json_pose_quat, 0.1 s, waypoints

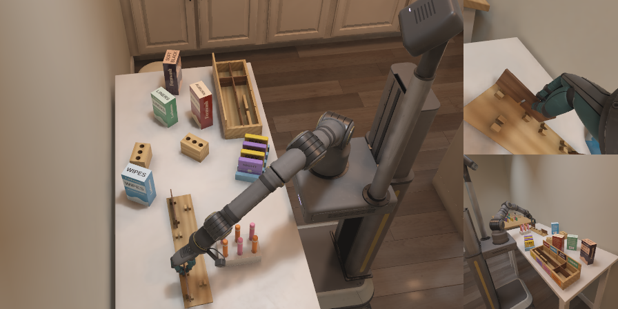R 576 321 71, 0 0 -100, 100 7 0, 0, tips 13 33 103, 17 43 105, 3 43 105. Base. Camera 542 996 1373, -10 -64 -76, -99 15 1
{"arm": {"position": [0.576, 0.321, 0.071], "rotation": [0.000, -0.683, -0.730, -0.002], "gripper": 0.000, "thumb": [0.013, 0.033, 0.103], "index": [0.017, 0.043, 0.105], "middle": [0.003, 0.043, 0.105]}, "base": [0.000, 0.000, 0.000]}

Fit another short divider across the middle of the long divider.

{"arm": {"position": [0.575, 0.321, 0.077], "rotation": [0.000, -0.686, -0.727, -0.002], "thumb": [0.017, 0.063, 0.086], "index": [0.016, 0.022, 0.093], "middle": [0.004, 0.031, 0.098]}, "base": [0.000, 0.000, -0.001]}
